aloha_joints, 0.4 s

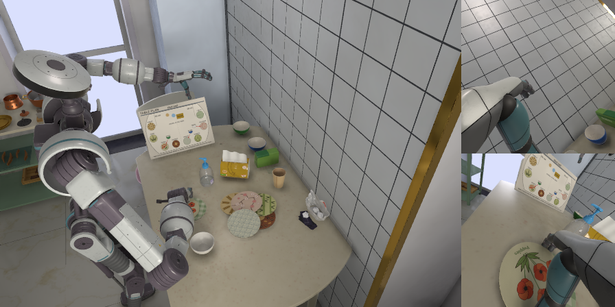R joints 44 44 -82 119 29 -45 18, 391 15 6, 1 2 -100, 45 89 2, 119, tips 21 -34 140, 30 147 142, 5 147 142. L joints 137 92 -144 101 31 9 53, 675 557 382, 63 -21 -75, -71 23 -67, 119, tips 21 31 142, 30 -147 142, 6 -147 143. Torso joints 555. Base. Camera 229 -1295 1441, 24 73 -64, 94 -35 -4
[2.389, 1.604, -2.511, 1.765, 0.535, 0.157, 0.931, 1.00, 0.021, 0.031, 0.142, 0.030, -0.147, 0.142, 0.006, -0.147, 0.143, 0.771, 0.762, -1.429, 2.076, 0.503, -0.791, 0.309, 1.00, 0.021, -0.034, 0.140, 0.030, 0.147, 0.142, 0.005, 0.147, 0.142, 0.555, 0.000, 0.000, 0.000]

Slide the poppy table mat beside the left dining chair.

[2.389, 1.604, -2.509, 1.764, 0.532, 0.158, 0.935, 1.00, 0.021, 0.032, 0.141, 0.030, -0.147, 0.142, 0.006, -0.147, 0.143, 0.830, 0.684, -1.505, 2.051, 0.580, -0.805, 0.180, 1.00, 0.021, -0.031, 0.142, 0.030, 0.143, 0.144, 0.006, 0.147, 0.143, 0.554, 0.000, 0.000, 0.000]
